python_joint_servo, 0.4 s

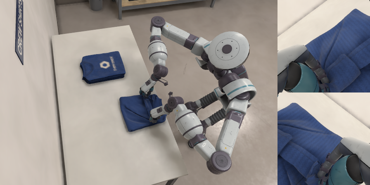R joints 133 52 -101 133 -122 75 -100, 622 -112 49, -9 0 -100, 99 10 -9, 0, tips 22 52 151, 31 67 154, 5 66 153. L joints 116 52 -82 133 54 -87 77, 619 107 49, -8 0 -100, -100 6 8, 0, tips 22 -53 151, 29 -71 154, 6 -67 153. Torso joints 291. Base. Camera 1047 805 1509, -21 -54 -82, -96 28 6
right.servo_j([2.321, 0.916, -1.759, 2.314, -2.124, 1.317, -1.749])
right.gripper.move(0.000)
right.move_thumb(0.022, 0.052, 0.151)
right.move_index(0.031, 0.067, 0.154)
right.move_middle(0.005, 0.066, 0.153)
left.servo_j([2.018, 0.901, -1.426, 2.327, 0.941, -1.521, 1.352])
left.gripper.move(0.000)
left.move_thumb(0.022, -0.053, 0.151)
left.move_index(0.029, -0.071, 0.154)
left.move_middle(0.006, -0.067, 0.153)
torso.move(0.291)
base.move(0.000, 0.000, 0.000)

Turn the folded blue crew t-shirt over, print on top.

right.servo_j([2.318, 0.919, -1.759, 2.313, -2.108, 1.317, -1.756])
right.gripper.move(0.008)
right.move_thumb(0.021, 0.044, 0.153)
right.move_index(0.030, 0.072, 0.155)
right.move_middle(0.006, 0.072, 0.155)
left.servo_j([2.013, 0.902, -1.423, 2.326, 0.961, -1.523, 1.349])
left.gripper.move(0.009)
left.move_thumb(0.022, -0.043, 0.153)
left.move_index(0.030, -0.072, 0.155)
left.move_middle(0.006, -0.073, 0.155)
